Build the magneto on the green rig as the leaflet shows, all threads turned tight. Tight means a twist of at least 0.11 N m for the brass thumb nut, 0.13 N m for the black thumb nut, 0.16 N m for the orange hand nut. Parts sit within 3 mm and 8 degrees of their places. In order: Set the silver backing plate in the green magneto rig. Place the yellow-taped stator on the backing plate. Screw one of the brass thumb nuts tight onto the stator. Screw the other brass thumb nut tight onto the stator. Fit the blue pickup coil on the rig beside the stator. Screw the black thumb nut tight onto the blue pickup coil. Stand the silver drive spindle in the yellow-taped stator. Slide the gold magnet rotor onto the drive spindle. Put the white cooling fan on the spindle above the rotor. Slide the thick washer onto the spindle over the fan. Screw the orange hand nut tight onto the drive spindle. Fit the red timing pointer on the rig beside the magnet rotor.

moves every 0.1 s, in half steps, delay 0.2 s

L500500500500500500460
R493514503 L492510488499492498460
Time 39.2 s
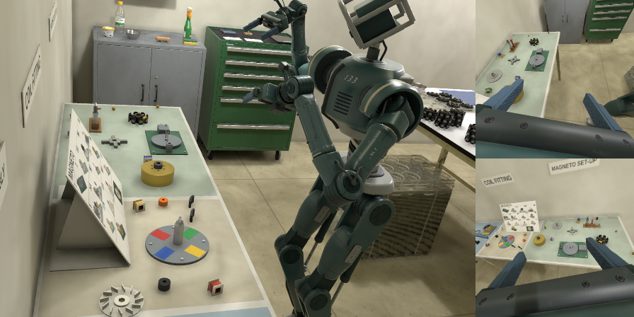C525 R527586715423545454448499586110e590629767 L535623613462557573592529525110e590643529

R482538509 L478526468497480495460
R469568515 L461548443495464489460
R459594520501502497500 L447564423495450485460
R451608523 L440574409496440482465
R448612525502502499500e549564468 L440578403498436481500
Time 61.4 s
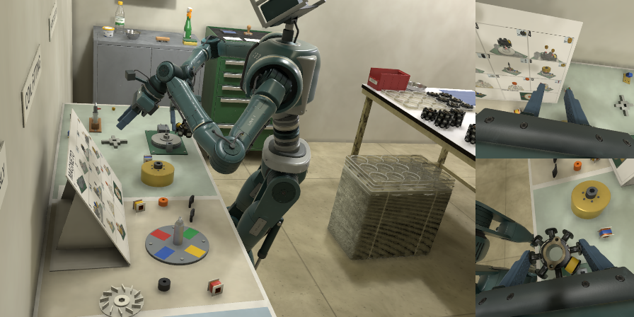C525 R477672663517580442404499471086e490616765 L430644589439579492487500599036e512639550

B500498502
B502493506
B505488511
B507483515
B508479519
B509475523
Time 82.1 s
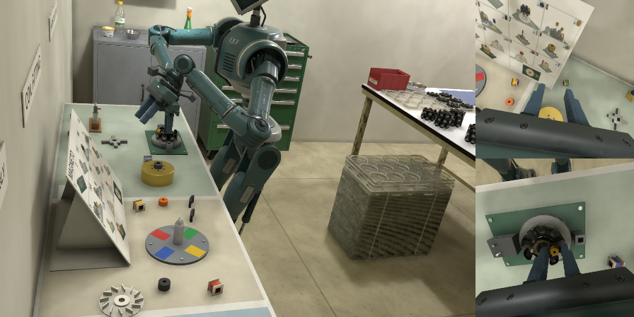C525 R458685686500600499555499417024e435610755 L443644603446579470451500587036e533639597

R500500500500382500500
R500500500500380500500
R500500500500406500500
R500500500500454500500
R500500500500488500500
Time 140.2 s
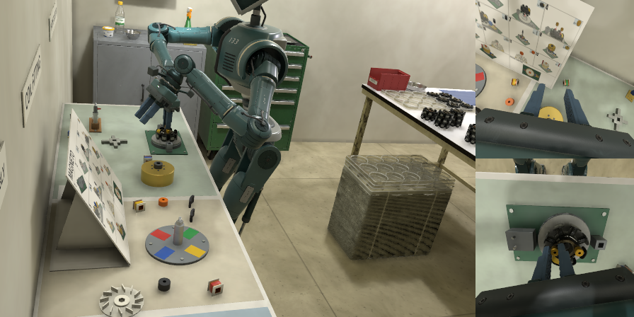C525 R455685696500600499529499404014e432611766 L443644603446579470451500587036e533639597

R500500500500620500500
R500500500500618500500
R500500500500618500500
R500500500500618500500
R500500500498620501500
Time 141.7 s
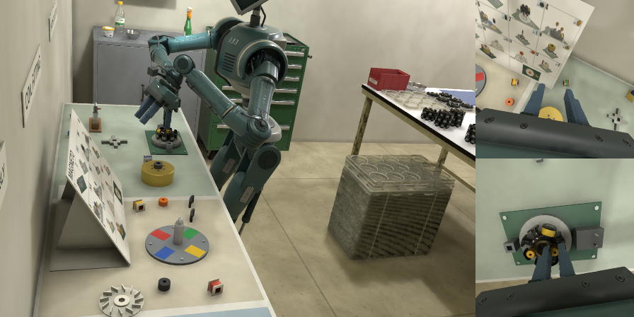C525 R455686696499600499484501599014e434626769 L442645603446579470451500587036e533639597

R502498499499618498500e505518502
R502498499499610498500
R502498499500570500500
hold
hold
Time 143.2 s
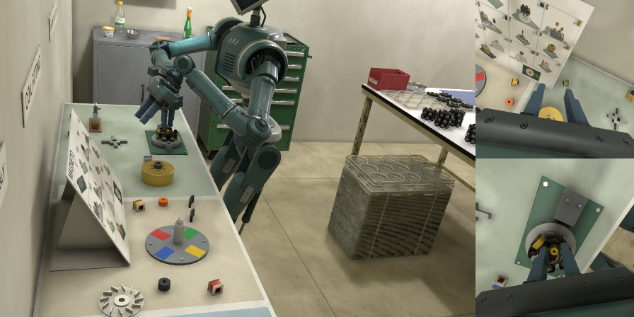C525 R455685696500600499545501589024e435628769 L443645603446579470451500587036e533639597

R500500500500380500500
R500500500500382500500
R500500500500382500500
R500500500500380500500
R500500500500382500500
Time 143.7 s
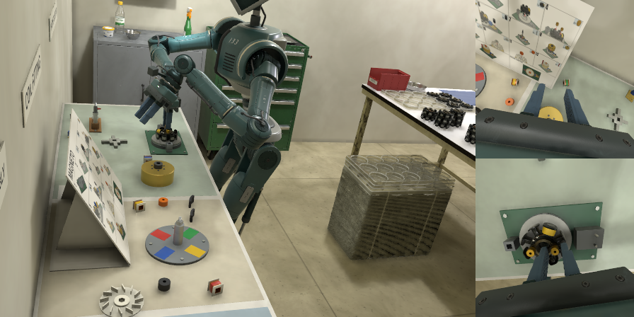C525 R455685696500600499441501581024e434623768 L443644603446579470451500587036e533639597

R500500500500382500500
R500500500500382500500
R500500500500382500500e496478497
R500500500500382500500
R500500500500382500500
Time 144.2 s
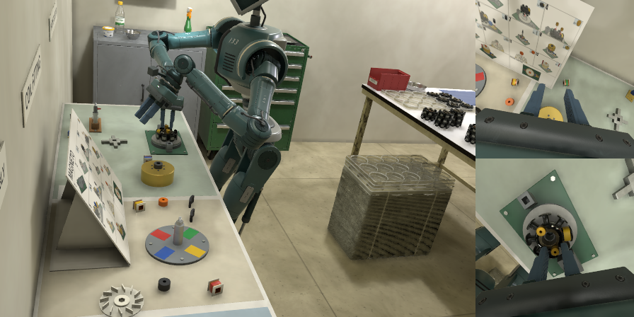C525 R455685696500600499401500485024e433617767 L443644603446579470451500587036e533639597

R500500500500382500500
R500500500500380500500
R500500500500382500500
R500500500500382500500
R500500500500382500500
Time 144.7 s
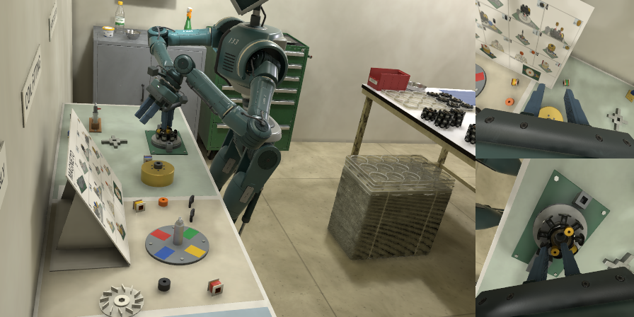C525 R455685696500600499468499405024e432613766 L443644603446579470451500587036e533639597

R500500500500382500500
R500500500500382500500
R500500500500380500500
R500500500500382500500
R498500501500382500500
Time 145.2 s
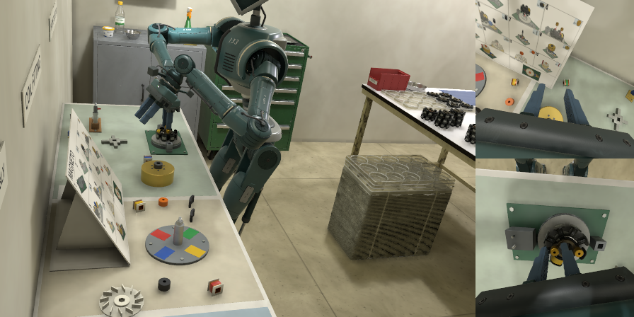C525 R455685696500600499570499428024e432610766 L443644603446579470451500587036e533639597

R498500501501382502500e500484496
R500500500501408502500
R500500500500454500500
hold
hold
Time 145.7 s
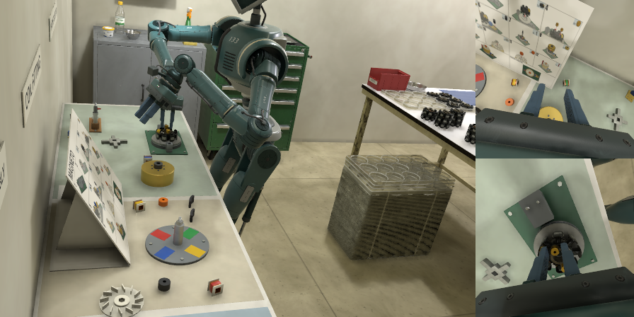C525 R455685696500600499600500505024e432608765 L443644603446579470451500587036e533639597

hold
R500500500500500500476
hold
hold
hold
R500500500
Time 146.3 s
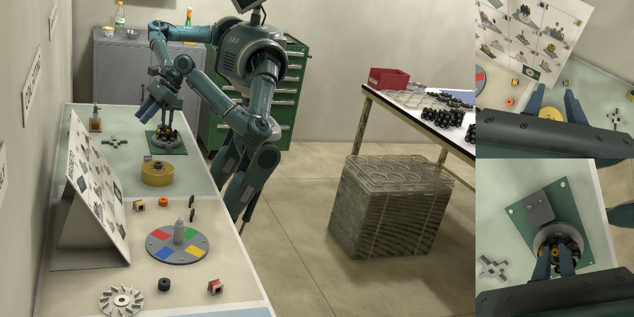C525 R455685696500600499600500506014e432608765 L443644603446579470451500587036e533639597

hold
R500500500500526500500
R500500500500570500500
R500500500500600500500
R500500500500610500500
R500500500500612500500e500506500
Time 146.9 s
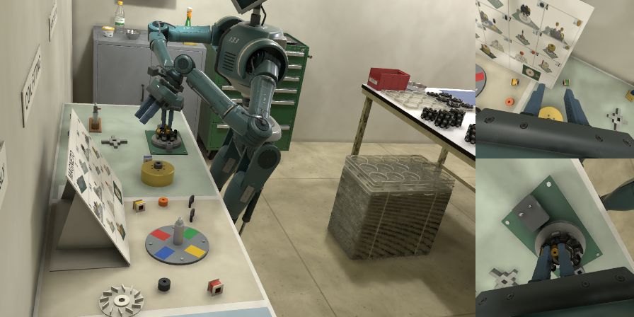C525 R455685696500600499593499463014e432609765 L443644603446579470451500587036e533639597

R500500500500612500500
R500500500500612500500
R500500500500614500500
R500500500500612500500
R500500500500612500500
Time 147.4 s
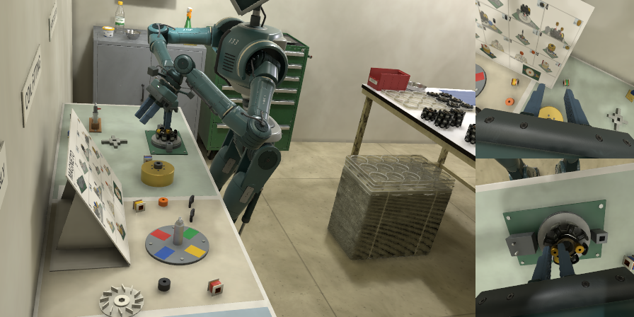C525 R455686696500600499515499401014e432612766 L443644603446579470451500587036e533640597

R500500500500614500500
R500500500499614498500
R500500500499612498500
R500500500500612500500
R500500500500614500500
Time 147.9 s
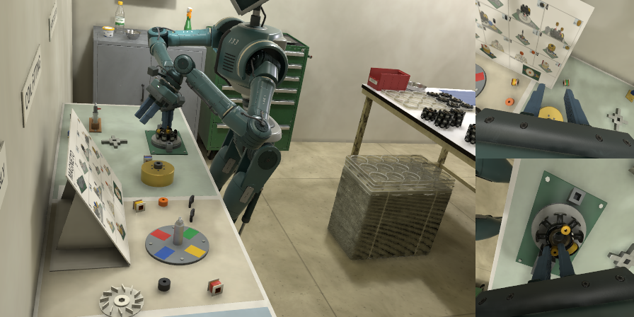C525 R455686696500600499423499437014e433616767 L443644603446579470451500587036e533640597

R500498500500614500500e501506502
R501500502500614500500
R500500500500614500500
R500500500500614500500
R500500500500614500500
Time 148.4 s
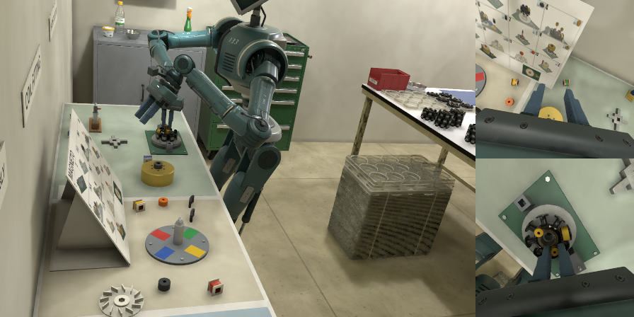C525 R455686696500600499406500534014e433619768 L443644603446579470451500587036e533639597

R500500500500590500500
R500500500500544500500
R500500500500512500500
hold
hold
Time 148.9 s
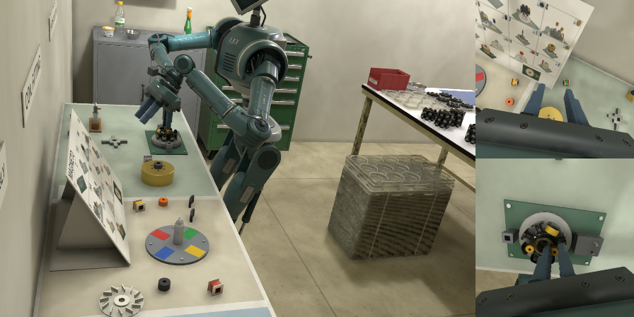C525 R455686696500600499443501582014e434622768 L443644603446579470451500587036e533639597

R502500499500544500500
R502500499500588500500
R502500499499606498500
R500500500499600498500
R500500500500564500500
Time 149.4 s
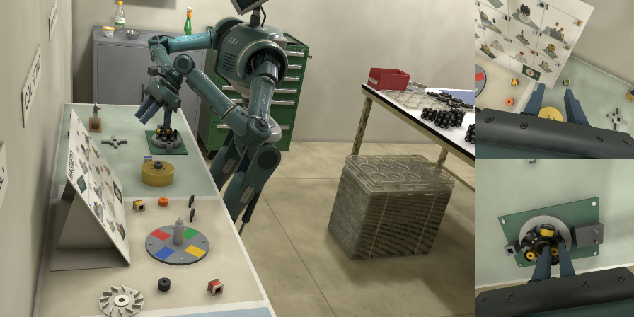C525 R455686696500600499490501600014e434625769 L443644603446579470451500587036e533639597

hold
R500500500
hold
R500500500500500500510
hold
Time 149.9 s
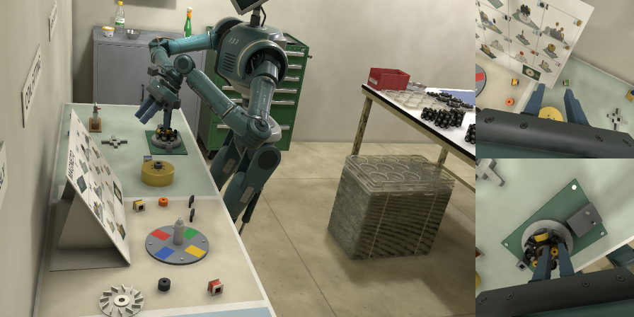C525 R455686696500600499518501598014e435627769 L443644603446579470451500587036e533639597

hold
hold
R500496500
R496480502
R487466504499502503500
R453468518502504513500
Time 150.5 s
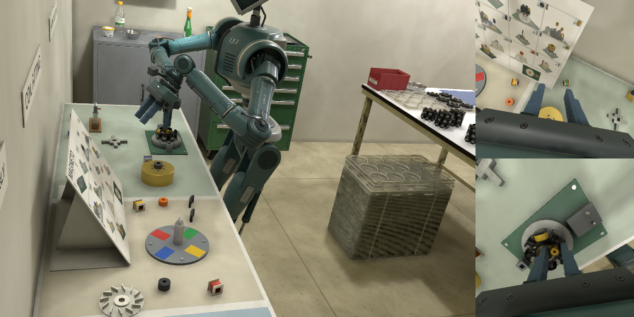C525 R455685696500600499518501598024e434626769 L443644603446579470451500587036e533639597

R415478532505506520500
R389484542507508523500
R382484546508510525500
R379484549507510528500
R381484548508510530500e496466529
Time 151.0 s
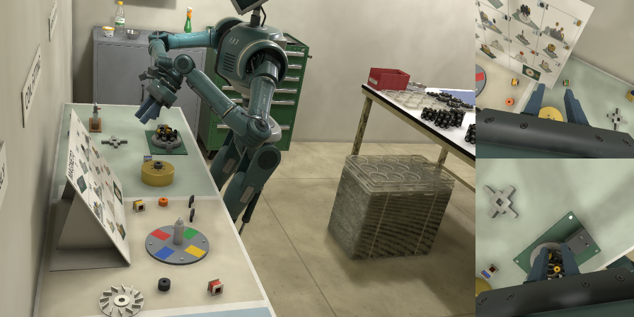C525 R436678704485599503523501597024e432618777 L443644603446579470451500587036e533639597

R380482547509510529500
R380480547509510527500
R381480548509508527500
R379480549511508528500
R380480547511510528500
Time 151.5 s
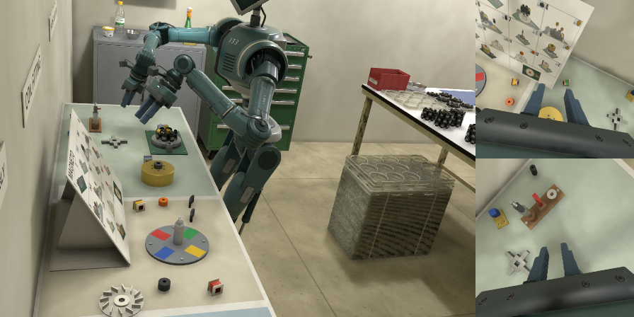C525 R403673716462591512532500595024e432611784 L443645603446579470451500587036e533640597

R384482545510510526500
R394482542509508524500
R406484539509506522500
R427486528506506517500
R449490518506504513500
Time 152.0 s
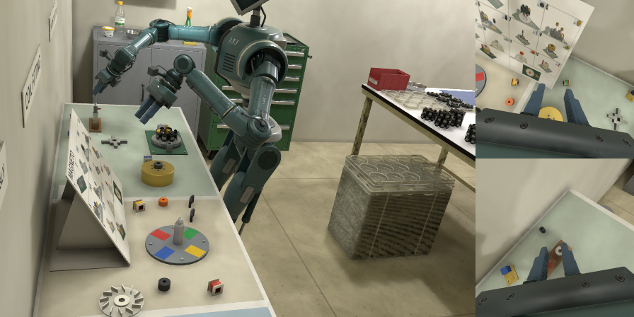C525 R373668729443578525540500592024e432610783 L443644603446579470451500587036e533640597

R473496509
hold
R500500500
hold
B500500501
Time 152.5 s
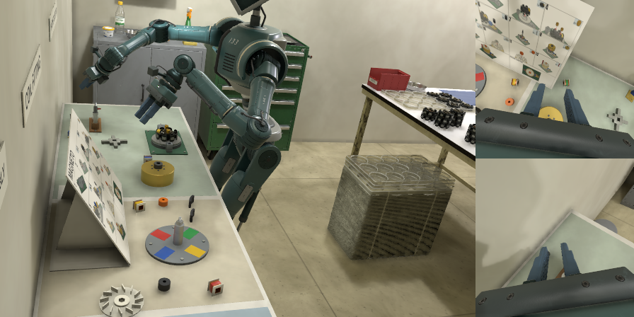C525 R363667733438573529542500591024e431610782 L443644603446579470451500587036e533640597

B498499509
B495496524
B491492541
B489490554
B487488563
B486487567
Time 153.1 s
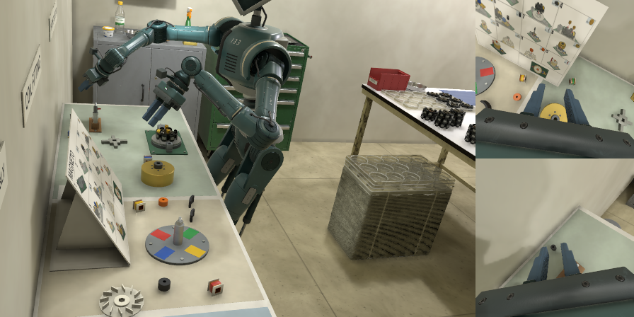C525 R365667720436573523534500594024e428610773 L455645598449579465444500583036e549640601

B486487567
B488489562
B490491553
B492493538
B495496522
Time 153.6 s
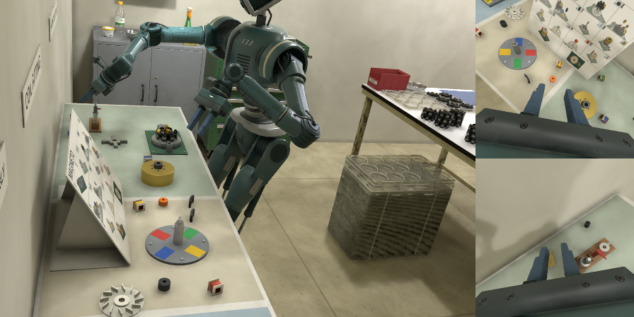C525 R376666688432573507511500599024e425610755 L493644591458579454426500567036e582640616

hold
hold
hold
hold
hold
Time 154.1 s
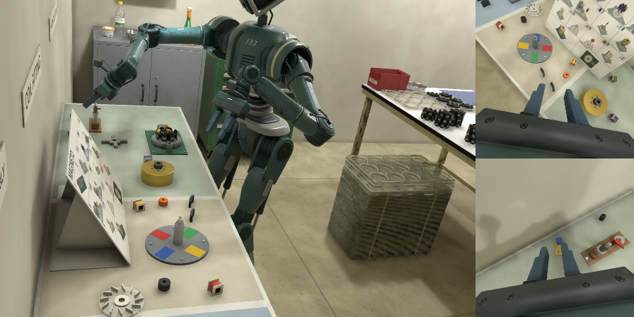C525 R380667681432573504505500600024e424610752 L501645591461579452422500563036e587640619

R499524503500500500518
R495552504
R493576508
R488580508498502501500
R481566507
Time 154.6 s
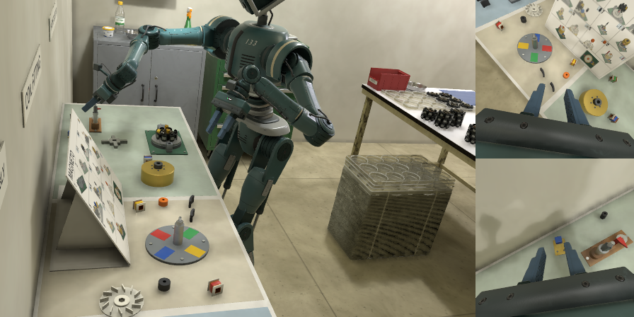C525 R379674682432573504505500600042e425615752 L501644591461579452422500563036e587640619

R477542502500500500500
R485520501
R496506500
hold
hold
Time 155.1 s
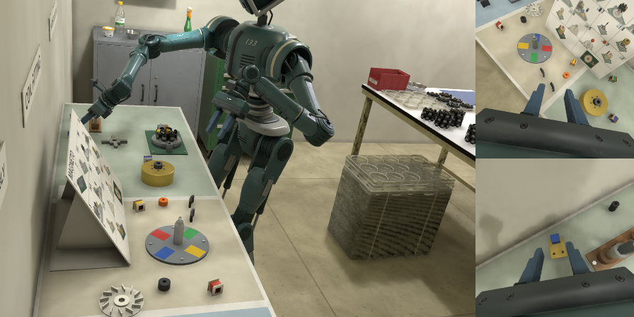C525 R375686683432573504506500600042e427620750 L501644591461579452422500563036e587640619

hold
R489512501
R476526501
R470536501
R466536503
R468534502
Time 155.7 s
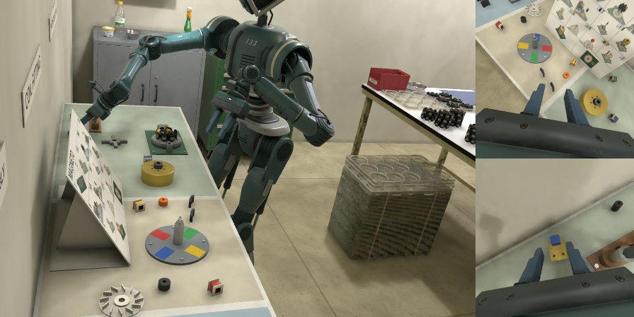C525 R371690683432573504506500600042e428623748 L501644591461579452422500563036e587640619

R471528500
R479524499
R485516501
R492508502
hold
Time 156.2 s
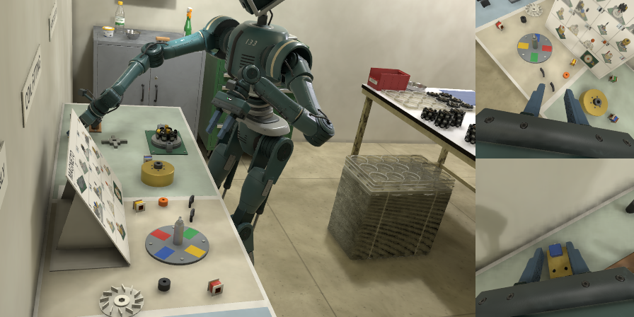C525 R364698684432573504506500600042e432628743 L501644591461579452422500563036e587640619

R500500500
hold
R500500500500500500460
R500500500500500500460
R500500500498500501462
hold
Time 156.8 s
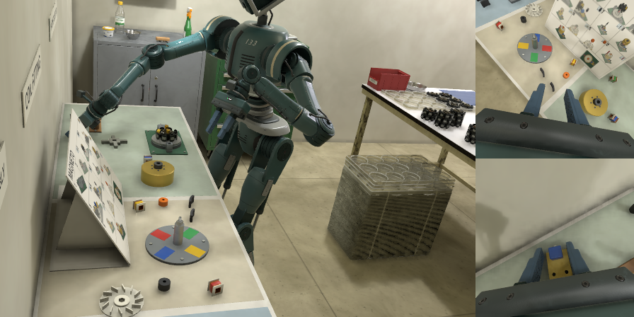C525 R363699684432573504506500600034e432628743 L501644591461579452422500563036e587640619

hold
hold
R500496500
R503478501
R512460503
R546458513
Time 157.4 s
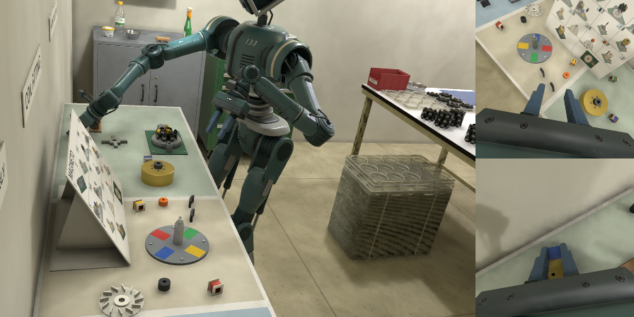C525 R364698684432573503506501600021e431627745 L501645591461579452422500563036e587640619

R582464523502500499500
R607464528502496499500e473466560
R615456531502488499500e476462560
R607442528502470499500e478456569
R596432525500452500500e480452587
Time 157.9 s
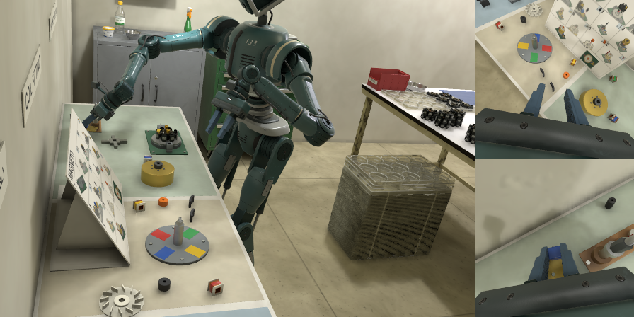C525 R382687688432573501503501600021e423618759 L501644591461579452422500563036e587639619

R586440521500438500500e486452591
R582456518502430499500e494464594
R581476516502426499500e502478592
R583490515499426498500e509488591
R584500517499426498500e513490587
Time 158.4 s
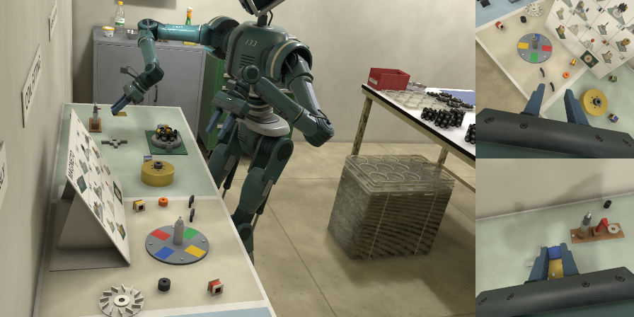C525 R407672695439573468454500589021e420608783 L501644591461579452422500563036e587639619

R584500517500426500500e516488579
R585500519500426500500e517488572
R587502520500428500500e520484564 Le500500500
R586508523499428498500e518496556
R587518524501428497500e516504543
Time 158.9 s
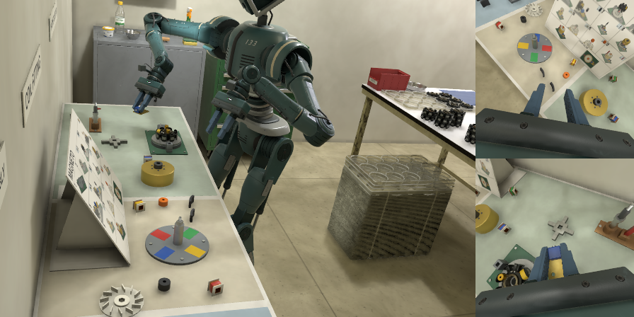C525 R429672700473573437408500540021e425605803 L501644591461579452422500563036e587640619

R584532526499430498500e509502524
R577542525500434500500e500502504
R551546518498456501500e498512496
R523544507500480500500e495518489
R507528501500494500500e496512491
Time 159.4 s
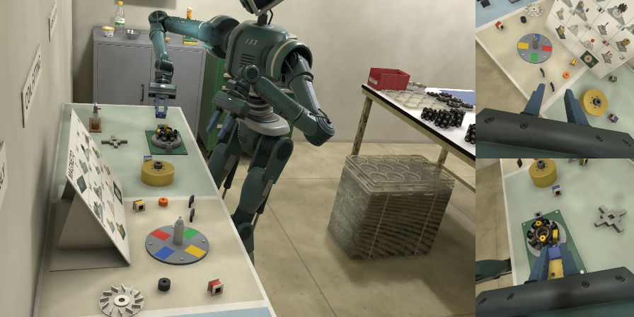C525 R451679706514572433402500479021e427607809 L501645591461579452422500563036e587640619

Re498504496
R501502502
hold
R498500501
R497500499503500501500
